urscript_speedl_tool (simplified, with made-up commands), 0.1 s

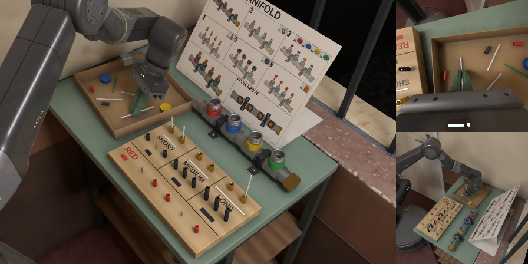R -113 836 885, -37 90 -24, -53 1 85, 3. Base. Camera 855, 5 72 70, 100 -7 0

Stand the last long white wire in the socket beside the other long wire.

speedl(in_tool([0.034, -0.013, -0.080, 0.02, -0.04, 0.01]), a=5)
rq_move(255)
set_base([0.000, 0.000, 0.00])
